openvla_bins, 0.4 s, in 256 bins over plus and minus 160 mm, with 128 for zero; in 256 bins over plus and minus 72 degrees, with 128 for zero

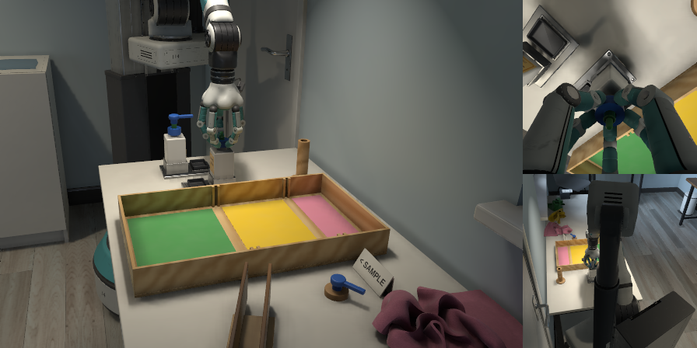R -100 -87 1260, -4 92 39, 21 39 -90, 30, tips 0 -22 146, 21 -7 146, 14 19 146, -14 19 146, -22 -7 146. Base. Camera 543, 3 -92 -39

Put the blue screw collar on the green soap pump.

129 129 128 124 203 159 24 128 128 128 128 128 128 128 128 128 128 128 128 128 128 128 128 128 128
